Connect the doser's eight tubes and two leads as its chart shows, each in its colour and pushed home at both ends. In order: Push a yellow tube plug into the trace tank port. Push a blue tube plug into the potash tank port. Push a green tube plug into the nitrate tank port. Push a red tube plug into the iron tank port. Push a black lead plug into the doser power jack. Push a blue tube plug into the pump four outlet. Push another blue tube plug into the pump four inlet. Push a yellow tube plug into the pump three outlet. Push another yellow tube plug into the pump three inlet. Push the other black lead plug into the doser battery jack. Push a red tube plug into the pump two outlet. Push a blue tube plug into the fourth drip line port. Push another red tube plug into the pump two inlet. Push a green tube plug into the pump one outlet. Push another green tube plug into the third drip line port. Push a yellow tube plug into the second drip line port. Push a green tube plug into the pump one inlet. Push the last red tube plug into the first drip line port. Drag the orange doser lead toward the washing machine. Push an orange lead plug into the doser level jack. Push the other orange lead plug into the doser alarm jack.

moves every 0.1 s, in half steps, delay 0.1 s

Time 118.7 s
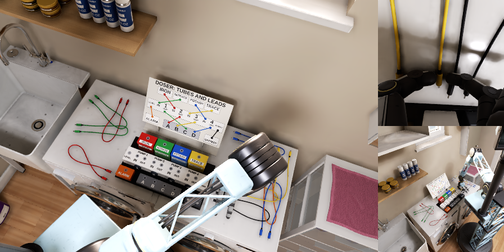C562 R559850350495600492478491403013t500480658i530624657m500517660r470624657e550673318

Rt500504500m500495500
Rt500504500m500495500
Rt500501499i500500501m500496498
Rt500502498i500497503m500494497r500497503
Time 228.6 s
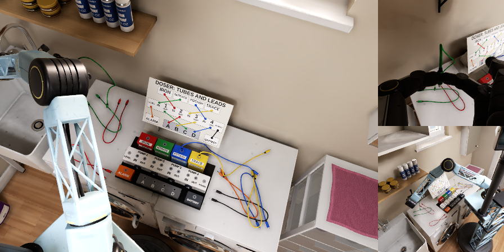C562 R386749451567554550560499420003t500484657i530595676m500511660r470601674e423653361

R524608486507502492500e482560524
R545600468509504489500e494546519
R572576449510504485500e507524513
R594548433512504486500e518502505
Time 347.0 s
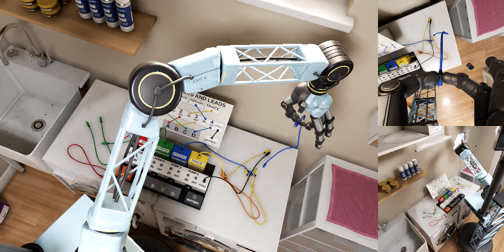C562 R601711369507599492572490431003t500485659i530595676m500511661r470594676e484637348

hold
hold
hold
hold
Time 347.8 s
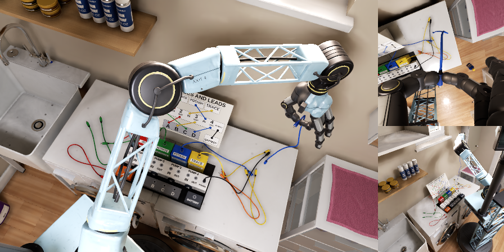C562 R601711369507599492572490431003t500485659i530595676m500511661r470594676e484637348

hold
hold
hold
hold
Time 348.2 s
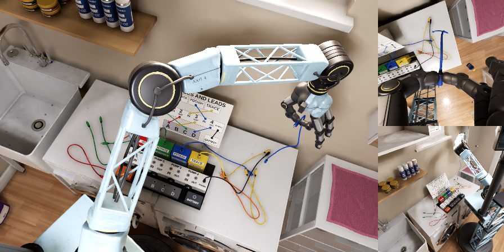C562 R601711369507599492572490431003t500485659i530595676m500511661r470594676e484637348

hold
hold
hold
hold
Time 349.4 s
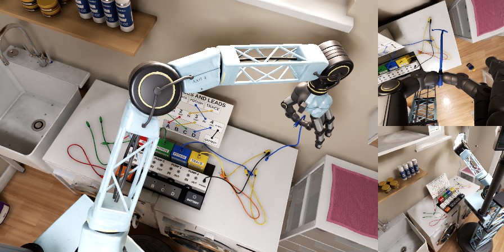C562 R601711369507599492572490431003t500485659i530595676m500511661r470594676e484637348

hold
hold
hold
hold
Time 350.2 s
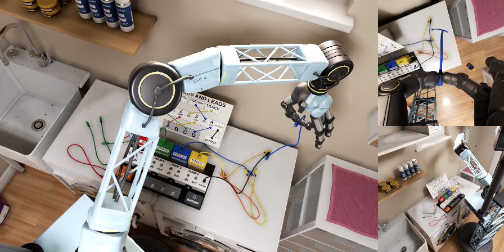C562 R601711369507599492572490431003t500485659i530595676m500511661r470594676e484637348

hold
Re505484482
Re510470469
Re512468466
R501498498e511470467
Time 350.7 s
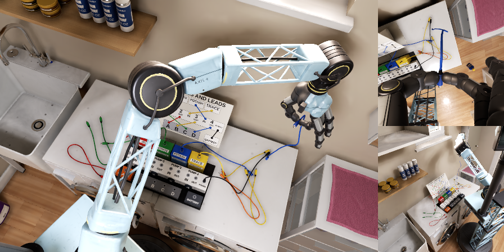C562 R601711369507599492572490431003t500485659i530595676m500511661r470594676e485634344

Re513472468
R500500500e513472468
Re514474467
Re514476467
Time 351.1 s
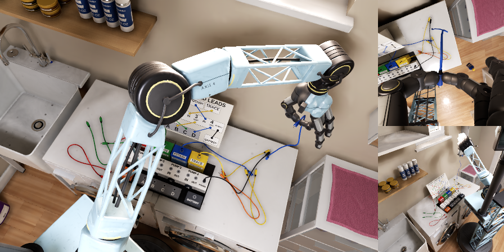C562 R601711369507599492572489432003t500485659i530595676m500511661r470594676e488628338

R498500492e509478471
R494500478e498480478
R489502462e488478480
R485502453
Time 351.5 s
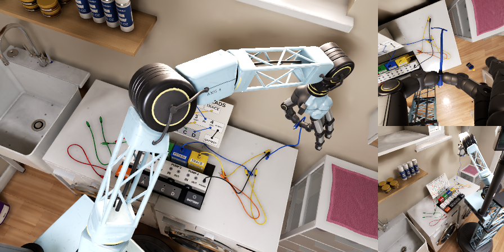C562 R601711367507599492572489432003t500485659i530595676m500511661r470594676e489624332

R481504444
R482504437
R481506435500508500500
R480508436500520500500
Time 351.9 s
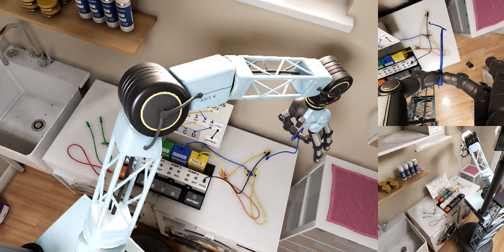C562 R597712356507599492572490432003t500485659i530595676m500511661r470594676e485617326

R483524440498534499500
R484550443497544501500
R488582459499550502500
R496612479500556500500
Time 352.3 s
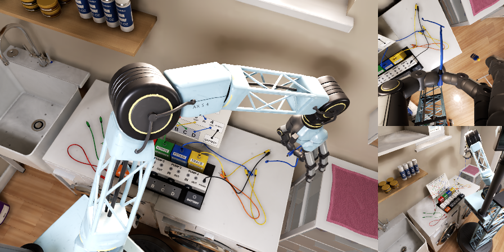C562 R593718343505599491556489418003t500485659i530595676m500511661r470594676e482615324

R497630498501558494500e510556568
R489632508504552481500e485552567
R474626513504544468500
R461620517503538458500
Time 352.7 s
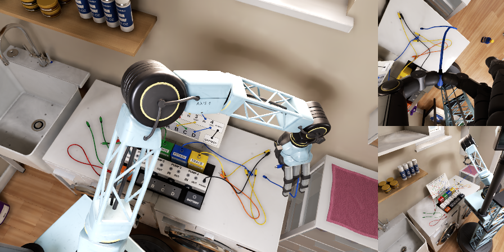C562 R592744341506599490518489402003t500485659i530595676m500511661r470594676e484625336

R452618524501532453500
R449620526499524452500
R446620527497514448500
R440620526495506447500
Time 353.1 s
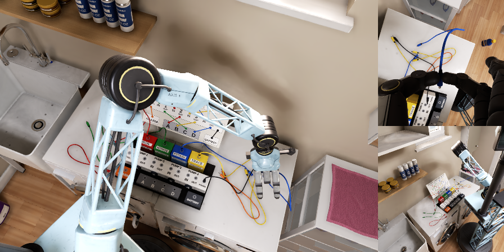C562 R584769345532594487491490401003t500485658i530595676m500511661r470594676e468636351

R425610527496496450500
R407582528497488452500
R393556523497482452500
R384538520498474453500e360570518
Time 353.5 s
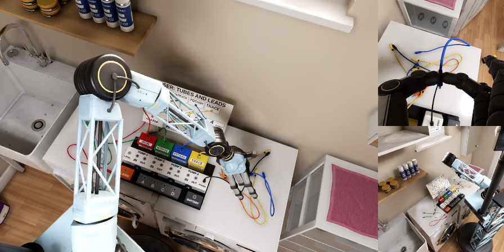C562 R570791350562577485488491401002t500485658i530595676m500511661r470594676e445655365

R381532521502468455500e363572508
R386530519505462457500
R389528518506460460500
R395528517508458461500e367620492
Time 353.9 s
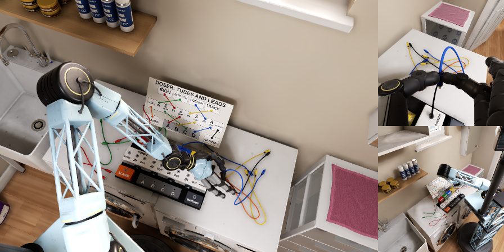C562 R546798354585553502506494400002t500485658i530595676m500511661r470594676e418670368

R405528514510458465500e371636485
R418530512511458467500e408634488
R440542510511460472500e466626504
R463556505514462476500e508634518
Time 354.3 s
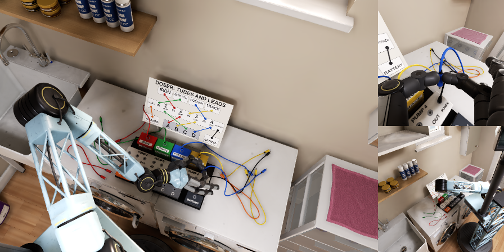C562 R526802358590530531534496406002t500485658i530595676m500511661r470594676e394694365

R476564503514464478500m500475482
R487568502513466480500e551646519
R496568503512466482500e581636522
R511564504511476488500e570610514
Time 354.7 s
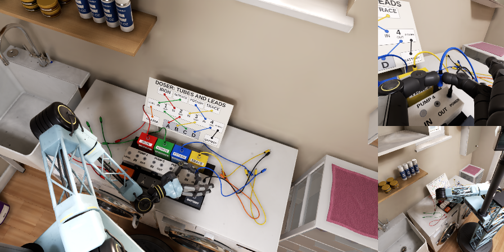C562 R520814359583512554555497417002t500485658i530595676m500511661r470594676e398723368

R510558503e537580500
R501536503
R501516503
R503504502
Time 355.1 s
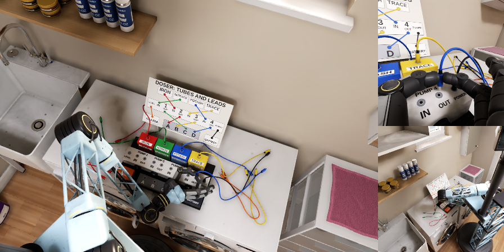C562 R521825360577505563563498423003t500485658i530595676m500511661r470594676e408739370

hold
hold
hold
Re507496504
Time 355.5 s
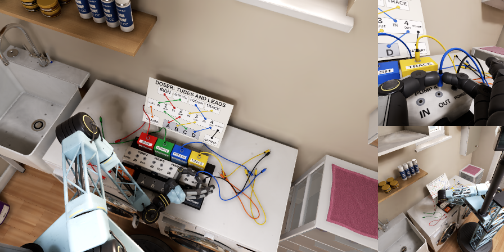C562 R522826360577505563563498423003t500485658i530595676m500511661r470594676e408740370

Re522490510
Re537484516
Re543482517
Re542486514
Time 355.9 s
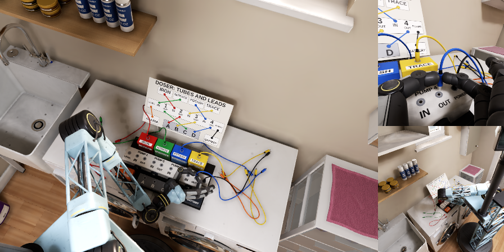C562 R522826360577505563563498423003t500485658i530595676m500511661r470594676e412738372

R501502498498498499500e537492511
R498506499497498496500e519506504
R497510498500498496500
R496510500500498496500
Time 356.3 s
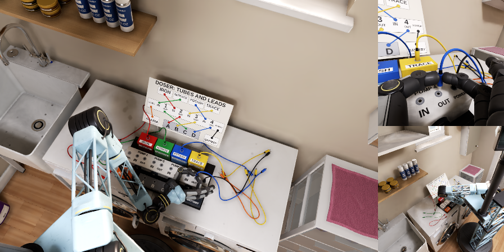C562 R522826360577505563564497423003t500485658i530595676m500511661r470594676e419736374

R498510499
R500510500
R502512501
R503510502
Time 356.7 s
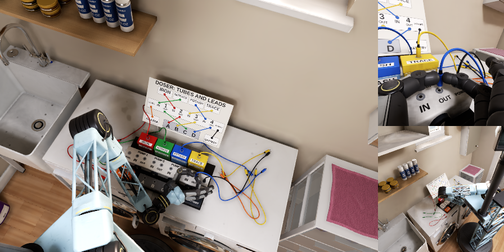C562 R521828360577503564564496423003t500485658i530595676m500511661r470594676e419739373

R505510503
R503508499
R499510497
R499512497
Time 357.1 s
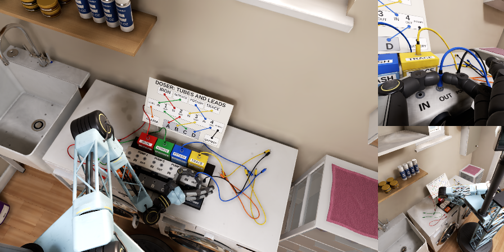C562 R521830360577503564564496423003t500485658i530595676m500511661r470594676e420741373

R499512497
R499512497
R501514498
R501516498
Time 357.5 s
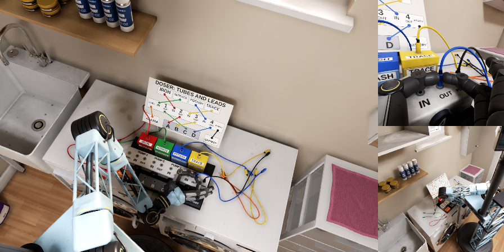C562 R521831360577503564564496423003t500485658i530595676m500511661r470594676e420742373

R501514498
hold
R501512498
hold
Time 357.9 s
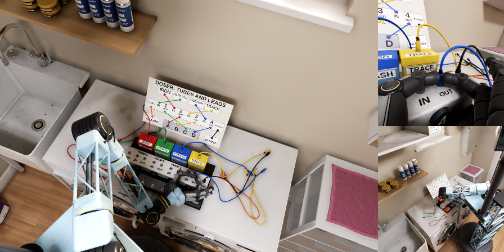C562 R521832360577503564564496423003t500485658i530595676m500511661r470594676e420742373

hold
R500512500
R500516500
R501518498
R501520498
R501520498
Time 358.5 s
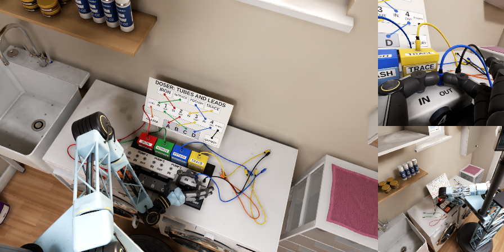C562 R521833360577504564564496423002t500485658i530595676m500511661r470594676e420742373

hold
hold
R502500501500500500500
hold
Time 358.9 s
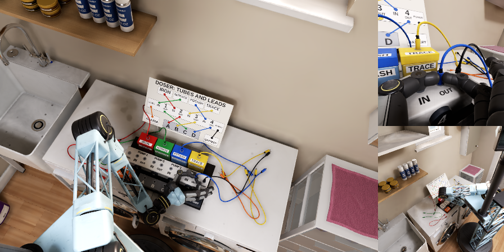C562 R521833360577505564564495423002t500485658i530595676m500511661r470594676e420742373

hold
hold
Rm500477484r500500501
Rt500507496m500488493r500501500
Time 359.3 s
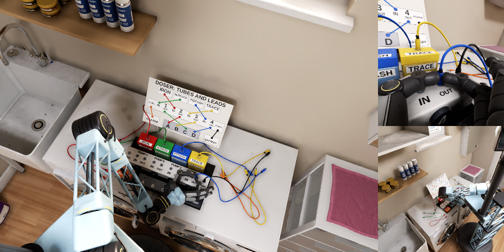C562 R521833360577505564564496423002t500485658i530595676m500511661r470594676e420741373

Rt500499500m500499500r500499500
Rm500501500r500500499
Rt500499500r500499500
Rt500499500m500501500
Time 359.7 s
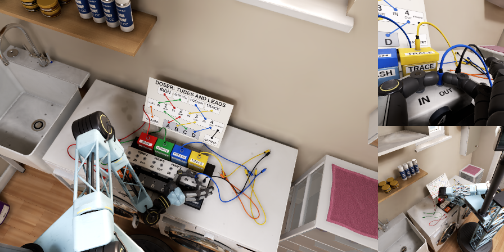C562 R521833360577505564564495423005t500484658i530595676m500513661r470594676e420742373

Rt500498500i500504498m500502500r500503499
Rt500494500i500507497m500506500r500508496
Rt500491500i500516491m500510499r500514493
Rt500494500i500516490m500507499r500520489
Rt500498500i500516489m500503500r500527481
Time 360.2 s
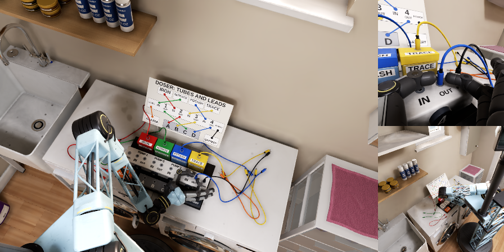C562 R521833360577505564564495423020t500477658i530609669m500521660r470608669e420742373

Ri500513491
Rt500501500i500509494m500499500r500516486
Ri500507495r500511489
hold
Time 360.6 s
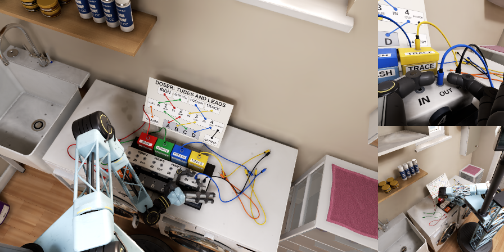C562 R521833360577505564564495423020t500477658i530622659m500521660r470630652e420742373

R492504493503500499500r500505494
R480508482504500497500
R468496471i500502498r500502498
R457474462r500500499
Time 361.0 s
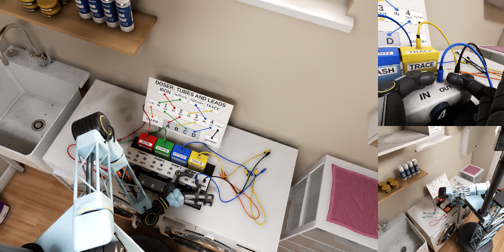C562 R518833357577505564564495424020t500477658i530623659m500520660r470634647e419742373

R454442463502504501500r500495505e470454501
R460416469499512506500r500493507e441410499
R476414485494518510500e427386491
R494432499492522514500r500497504e443376491
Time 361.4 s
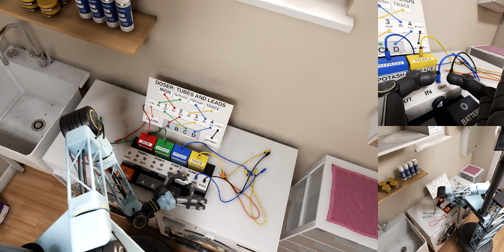C562 R511821351579508560561496421020t500477658i530623659m500520660r470627654e412733373

R510444508491526516500
R515450510492526518500t500502500i500502498m500498500e484362491
R520450513491526520500t500501499m500498499r500498501e473364478
R523450517493528521500t500503498i500499500m500494497r500498502e479364472
